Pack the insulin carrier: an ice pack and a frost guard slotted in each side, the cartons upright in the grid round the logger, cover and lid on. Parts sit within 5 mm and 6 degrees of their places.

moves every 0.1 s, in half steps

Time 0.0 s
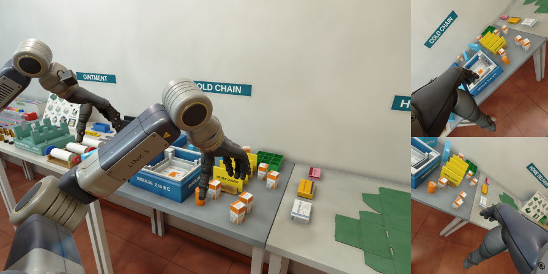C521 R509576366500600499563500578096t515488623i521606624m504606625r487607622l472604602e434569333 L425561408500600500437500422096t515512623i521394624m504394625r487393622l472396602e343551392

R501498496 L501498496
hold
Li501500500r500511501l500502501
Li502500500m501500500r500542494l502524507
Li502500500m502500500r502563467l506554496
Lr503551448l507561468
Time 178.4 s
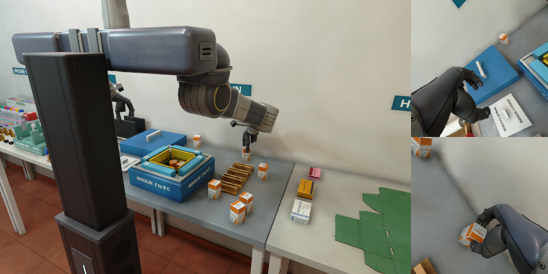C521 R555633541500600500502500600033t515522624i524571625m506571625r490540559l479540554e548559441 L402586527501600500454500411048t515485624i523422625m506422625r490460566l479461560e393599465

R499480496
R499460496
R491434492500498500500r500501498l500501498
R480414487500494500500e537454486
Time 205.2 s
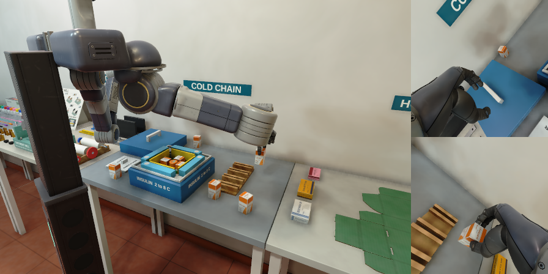C521 R560610491500600501538499593033t515522625i524570625m506570625r490541557l478541551e532548391 L413586563501600500427500432048t515485624i523422625m506422625r490460566l479461560e384599508

R416442492500468500500
R410466491500464500500
R408484491500464500500e498498488
R408494491500464502500e498500489
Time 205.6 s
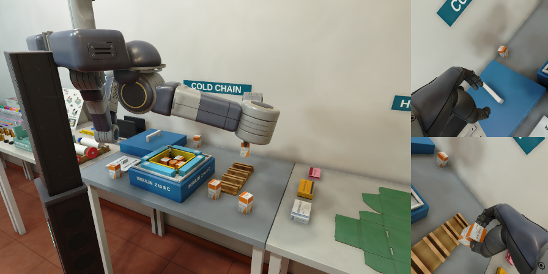C521 R541602490501600501513499599033t515522625i524570625m506570625r490543556l478541551e531546386 L413586563501600500427500432048t515485624i523422625m506422625r490460566l479461560e384599508

R409498489500462502500e497504493
R409500489500462502500
R408500491500464500500
R408500491500464500500
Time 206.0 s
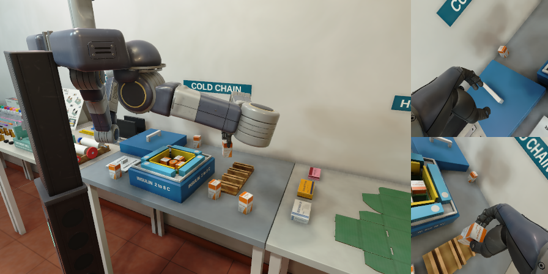C521 R521602488500600501484499599033t515522625i524570625m506570625r490543556l478541551e531547384 L413586563501600500427500432048t515485624i523422625m506422625r490460566l479461560e384599508

R408498491500464500500e502504512
R408498491500464502500e505498521
R408500491500464502500
R411500490500464500500
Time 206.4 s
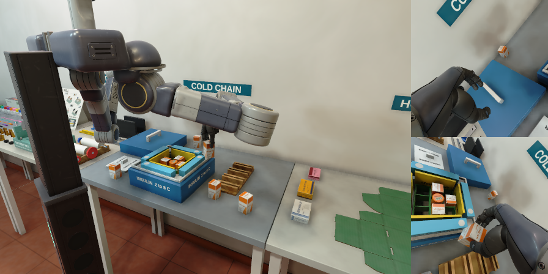C521 R501602486500600501458499591033t515522625i524570625m506570625r490543556l478541551e531548388 L413586563501600500427500432048t515485624i523422625m506422625r490460566l479461560e384599508

R409498489500462500500
R408498491500462500500
R408498491500464500500e504500547
R411500490500464500500
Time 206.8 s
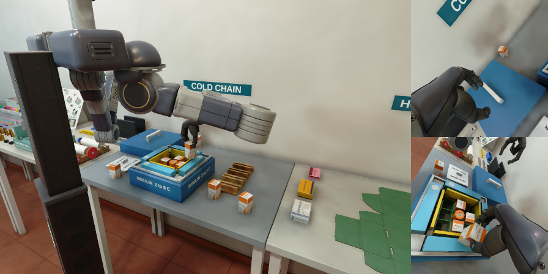C521 R481601484500600500434500575033t515522625i524570625m506570625r490543556l478541551e532549396 L413586563501600500427500432048t515485624i523422625m506422625r490460566l479461560e384599508

R411500490500464500500
R414500490500466502500
R422500491500470502500
R440504492500476500500e494502548
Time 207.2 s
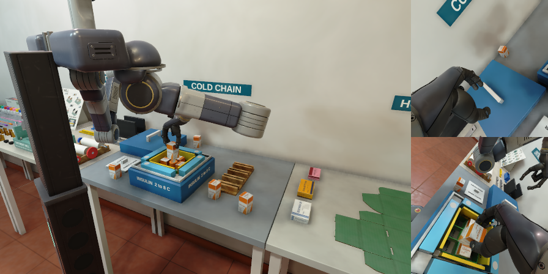C521 R463602483500600500417500556033t515522625i524570625m506570625r490543556l478541551e531551408 L413586563501600500427500432048t515485624i523422625m506422625r490460566l479461560e384599508

R460508496500484500500e497500534
R482506497
R494502497
hold
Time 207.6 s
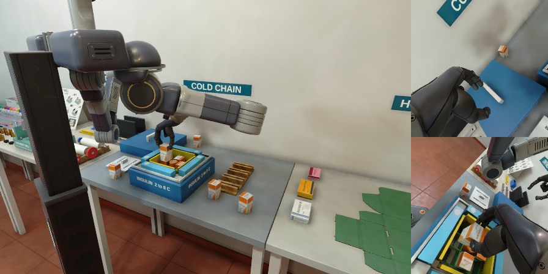C521 R457603483500600500413500549033t515522625i524570625m506570625r490543556l478541551e531551413 L413586563501600500427500432048t515485624i523422625m506422625r490460566l479461560e384599508

hold
hold
hold
Rt500513497i499494499m500495499
R501500496
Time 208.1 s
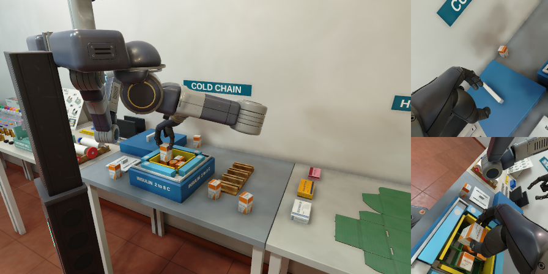C521 R457603483500600500413500550033t515522625i524570625m506571625r490543556l478541551e531551413 L413586563501600500427500432048t515485624i523422625m506422625r490460566l479461560e384599508

hold
hold
hold
R501508496506498501500
R501518492510498502500
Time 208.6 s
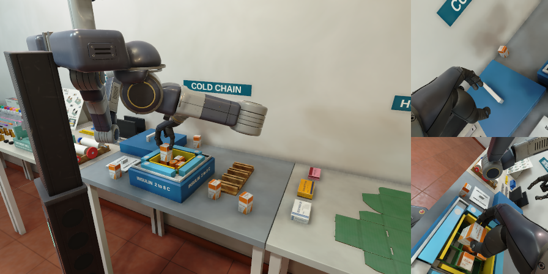C521 R458604482499600501413499549033t515523624i524571625m506571626r490543556l478541551e531552411 L413586563501600500427500432048t515485624i523422625m506422625r490460566l479461560e384599508

R502532486516500503500
R503544484520500503500
R500546488520498503500
R499542492515498505500
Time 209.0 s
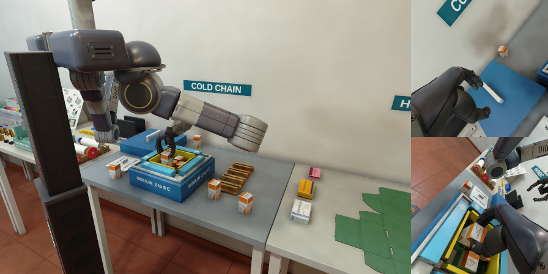C521 R458613480497599514413490548033t515523624i524571625m506571626r490543556l478541551e528560400 L413586563501600500427500432048t515485624i523422625m506422625r490460566l479461560e384599508

R501530496508500503500
R501516496
R499508492e501496494
R500504488
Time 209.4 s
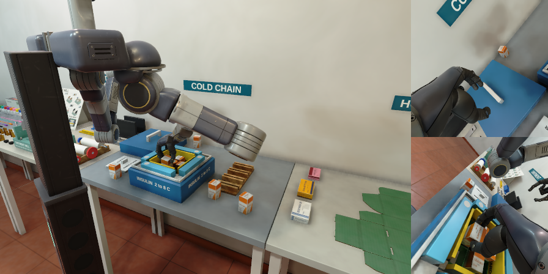C521 R458618480495598518413487547033t515523624i524571625m506571626r490543556l478541551e527563397 L413586563501600500427500432048t515485624i523422625m506422625r490460566l479461560e384599508

R499504492498500498500
R498506500492500497500
R495512515481500495500t502512497m500494498
R494520525471500491500
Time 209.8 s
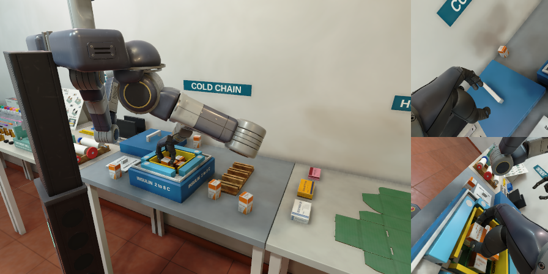C521 R458619480498599511413493548033t515523624i524571625m506571626r490543556l478541551e528562402 L413586563501600500427500432048t515485624i523422625m506422625r490460566l479461560e384599508

R495528517479500493500
R497532506
R499528496
R499518494
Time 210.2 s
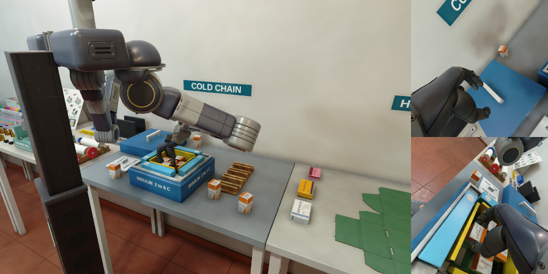C521 R458626482501600501413500548033t516523624i524571625m507571625r490543556l478541551e526563410 L413586564501600500427500432048t515485624i523422625m506422625r490460566l479461560e384599508

R501508496
hold
hold
hold
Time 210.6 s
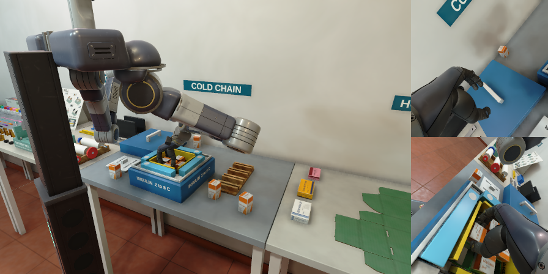C521 R458627482501600501413500548033t516523624i524571625m507571625r490543556l478541551e526564410 L413586563501600500427500432048t515485624i523422625m506422625r490460566l479461560e384599508

R498502498t500509498i499495499m500496499
Rt500503500i500498500m500498500
R498502498t500499500i500501500m500501500
R498498498t500498500i500502500m500502500
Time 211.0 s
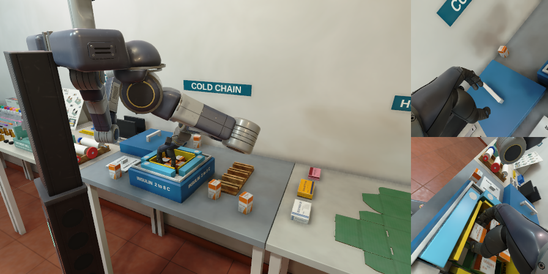C521 R458628482501600501413500549035t515521624i524571626m507571626r490543556l478541551e526564410 L413586563501600500427500432048t515485624i523422625m506422625r490460566l479461560e384599508

R498482498t500497500i500504500m500504500
R500464498t500496500i500505500m500504500e512478502
R507440493t500496500i500505500m500505500r500499502l500500503e517466497
R521428485500502500500r500498506l500499503e519462481
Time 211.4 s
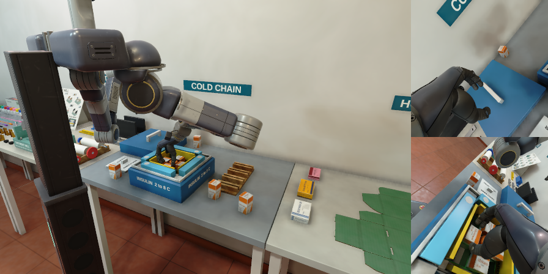C521 R458620482501600501413500548044t515517624i524577626m507576626r490543557l478541552e528560409 L413586563501600500427500432048t515485624i523422625m506422625r490460566l479461560e384599508

R548444469500506500500r500499504l501498506e517468444
R574468453500508502500t500499500e510476411
R588486443500508502500r500498503l500500503
R591496440498508500500r500498504l500500502
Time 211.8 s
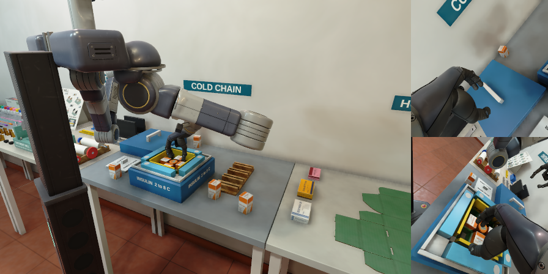C521 R473612473500600502415499553047t515516624i524578626m507578626r490541561l479539557e530554392 L413586563501600500427500432048t515485624i523422625m506422625r490460566l479461560e384599508

R589500441498508500500l500500502
R588500445498508500500m500501500r500500502e479484416
R590500446498508500500e477482427
R590500446498508498500r500501501e474486433
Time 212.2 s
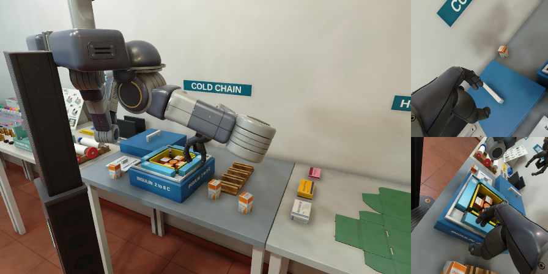C521 R493612461500600501419499558048t515516624i524578626m507579626r490540565l478539559e525551372 L413586563501600500427500432048t515485624i523422625m506422625r490460566l479461560e384599508

R588500445500508500500e473490441
R588500443500508500500t500499500i500501500e475488451
R590500444498508500500
R590500444498508500500
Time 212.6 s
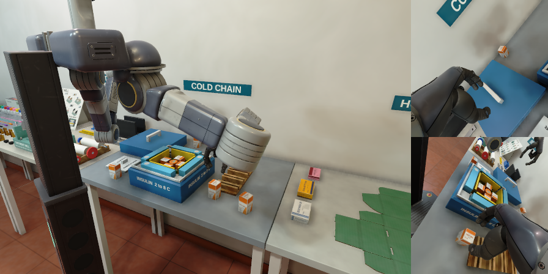C521 R513612448500600501423499563049t515515624i524579626m507579626r490540566l478539559e519549360 L413586563501600500427500432048t515485624i523422625m506422625r490460566l479461560e384599508

R588504445498508500500e485494477
R588508447498510498500e490494484
R581518450498508498500e495500493
R568526456500506500500e500506502
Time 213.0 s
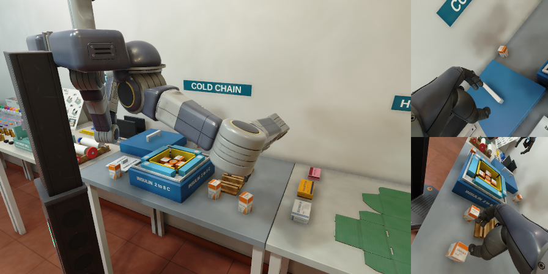C521 R532614436500600500427500568049t515515624i524579626m507579626r490540566l478539559e516549356 L413586563501600500427500432048t515485624i523422625m506422625r490460566l479461560e384599508

R541532474500504500500
R514534490
R500522498
hold
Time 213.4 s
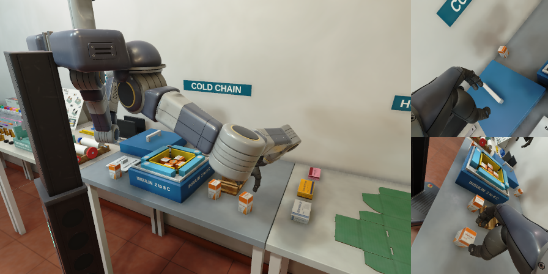C521 R538620433500600501428499570049t515515624i524579626m507579626r490540566l478539559e516552357 L413586563501600500427500432048t515485624i523422625m506422625r490460566l479461560e384599508

hold
hold
hold
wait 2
R498498502
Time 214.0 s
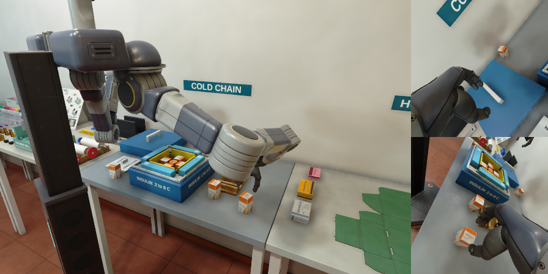C521 R538620433500600500428500570049t515515624i524579626m507579626r490540566l478539559e516552357 L413586563501600500427500432048t515485624i523422625m506422625r490460566l479461560e384599508

hold
hold
hold
R496512499
R496524499500498500500
